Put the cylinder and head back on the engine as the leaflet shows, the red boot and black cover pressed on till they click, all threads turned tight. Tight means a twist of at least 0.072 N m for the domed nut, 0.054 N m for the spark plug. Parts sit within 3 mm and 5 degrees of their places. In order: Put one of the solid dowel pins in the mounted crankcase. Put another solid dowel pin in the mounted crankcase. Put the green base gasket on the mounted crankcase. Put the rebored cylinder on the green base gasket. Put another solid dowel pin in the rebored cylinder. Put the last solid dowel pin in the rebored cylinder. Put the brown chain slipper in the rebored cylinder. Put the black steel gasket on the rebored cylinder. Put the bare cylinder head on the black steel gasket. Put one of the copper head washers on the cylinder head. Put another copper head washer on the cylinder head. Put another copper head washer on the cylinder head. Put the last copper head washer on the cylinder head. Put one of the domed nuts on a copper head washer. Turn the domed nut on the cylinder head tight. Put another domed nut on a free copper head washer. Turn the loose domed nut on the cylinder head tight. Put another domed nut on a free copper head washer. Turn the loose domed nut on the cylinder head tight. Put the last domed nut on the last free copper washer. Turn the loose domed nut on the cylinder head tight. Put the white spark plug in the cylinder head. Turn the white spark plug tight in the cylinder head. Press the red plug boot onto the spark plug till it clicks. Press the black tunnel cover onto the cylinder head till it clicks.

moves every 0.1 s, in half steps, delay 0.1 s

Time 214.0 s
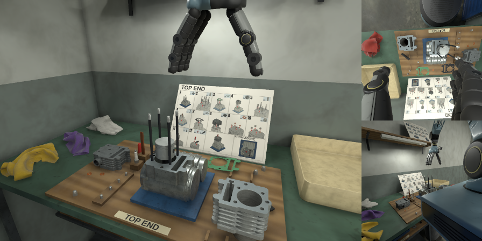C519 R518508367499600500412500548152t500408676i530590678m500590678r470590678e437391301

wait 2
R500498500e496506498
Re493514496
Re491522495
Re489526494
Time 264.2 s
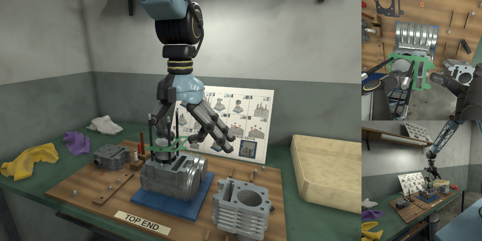C519 R498556371500600501595500467037t500469658i530625657m500529660r470625657e452425285

R486502508
R490504506
R496510503
R500514500
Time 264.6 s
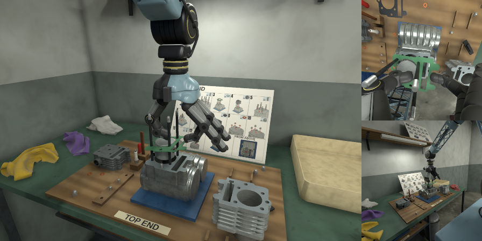C519 R496557372500600500595500468037t500469658i530625657m500529660r470625657e452425286

R500514500
R500508500
hold
hold
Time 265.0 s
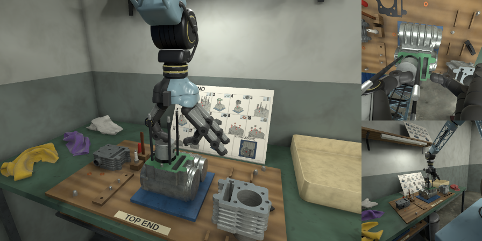C519 R496559372500600501595501468036t500469657i530625657m500529660r470625657e453425286

R500476500t500500501e491494491
R501446498e477484483
R501408498501502498500e458474477
R505392496500508500500
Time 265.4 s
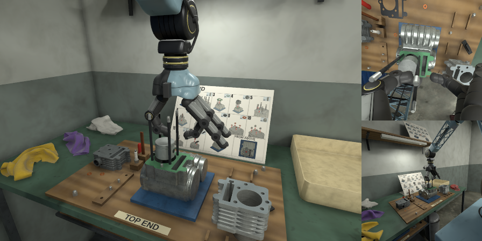C519 R496549372500600501594500467036t500469658i530625657m500529660r470625657e448422283

R527412480500534500500
R552450463499562502500
R571494450499580502500
R576520448499586502500e521510500
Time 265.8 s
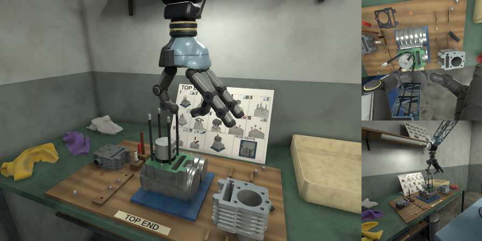C519 R505537366500600501576500435036t500469658i530625657m500529660r470625657e442419281

R574534447500590500500e527514501
R575536445500590500500e528514504
R575534445500590500500e526512507
R574534447500588500500e530514507
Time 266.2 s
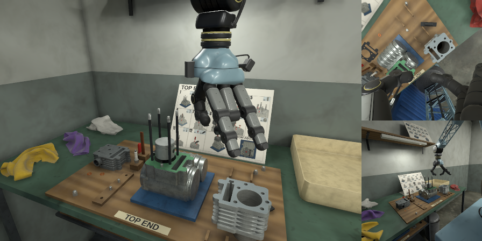C519 R520544355500600501522501402036t500469658i530625657m500529660r470625657e448422282

R574538447498588499500e532518508
R571544450498582499500
R550570466501560498500
R528594481501532498500
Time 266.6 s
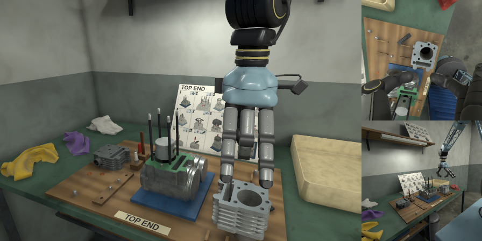C519 R534554345499600500467500406036t500469658i530625657m500529660r470625657e456426284

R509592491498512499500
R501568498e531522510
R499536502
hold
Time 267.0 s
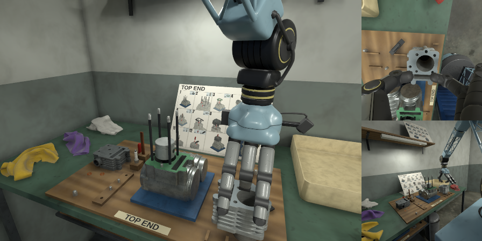C519 R535569344499600500462500408036t500469658i530625657m500529660r470625657e463431287

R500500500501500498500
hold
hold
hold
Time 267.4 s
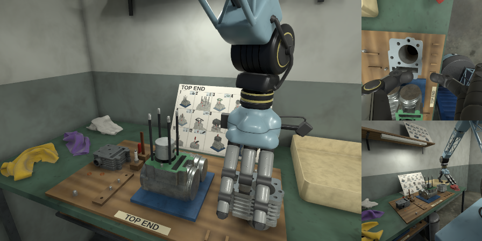C519 R535569344500600500462500408036t500469658i530625657m500529660r470625657e462431286

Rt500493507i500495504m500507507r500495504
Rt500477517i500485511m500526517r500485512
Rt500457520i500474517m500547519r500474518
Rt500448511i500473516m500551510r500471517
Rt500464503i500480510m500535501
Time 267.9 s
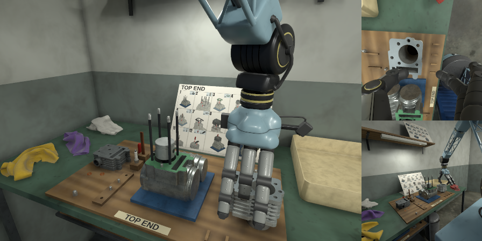C519 R535569344500600500462500408102t500440678i530606671m500565680r470606671e462431286

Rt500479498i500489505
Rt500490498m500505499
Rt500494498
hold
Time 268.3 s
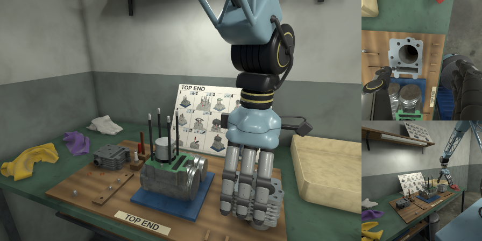C519 R535569344500600500462500408152t500409677i530591678m500590678r470591678e462431286

R500492500t500499499r500499500
R499486502t500501500i500498500m500499500r500498500
R504482505t500505500i500495500m500495500r500495500
R510484508t500508500i500492500m500492500r500492500
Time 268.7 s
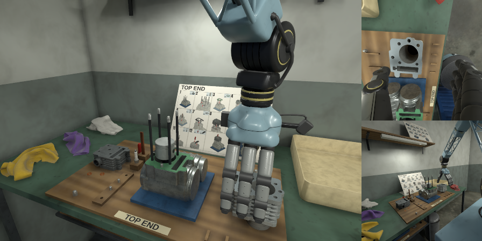C519 R535567344500600500462500408152t500409676i530589678m500589678r470589678e462430286

R520492513500502500500t500510500i500490500m500490500r500490500
R524498518t500510500i500490500m500490500r500490500
R529502523500502500500t500509500i500490500m500490500r500490500
R530500523500502500500t500507499i500490499m500490499r500489499
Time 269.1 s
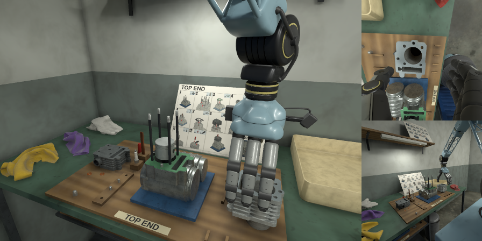C519 R539566347500600500461500408133t500420677i530576678m500577679r470577678e464433288

R527502522500504500500t500506499i500496499m500492499r500496499
R523502520t500506499i500496500m500497499r500496500
R517508514t500501500
R511512508t500504502i500493501m500495501r500492501
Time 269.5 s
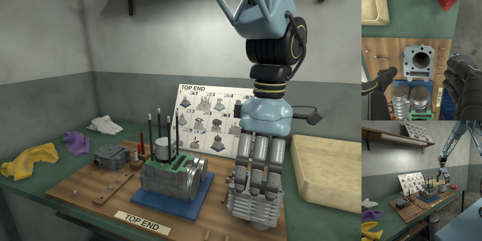C519 R545566352500600500459500409117t500428676i530569678m500568678r470569678e468436291

R507514504t500498500i500498500m500498500r500498500
R502512501t500502499m500499500
R500508500t500505500i500498500m500498500r500499500
Rt500516501i500492501m500493501r500493501
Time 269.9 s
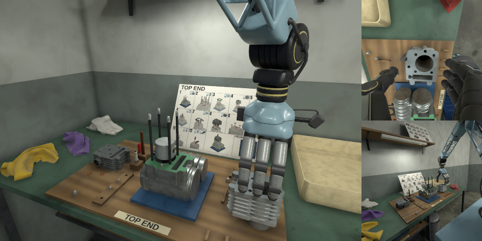C519 R546569352500600500459500409114t500428676i530566678m500566678r470566678e469438292

Rt500502500i500501500m500501500r500501500
hold
R500502500
R500512500t500497499e509506496
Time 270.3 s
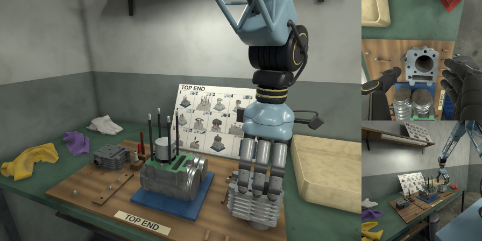C519 R546569352500600500459500409108t500433677i530565678m500565678r470565678e469438292

R500524500500502500500
R500536500
R500540500
R500544500
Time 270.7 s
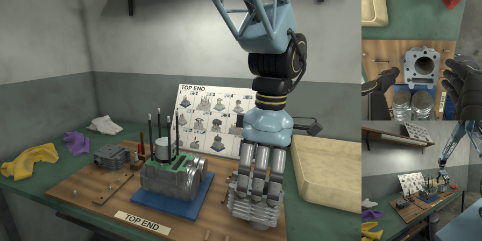C519 R546574353500600500458500409111t500432676i530566678m500566678r470566678e472440293

R500542500
R500526500
hold
R498500499
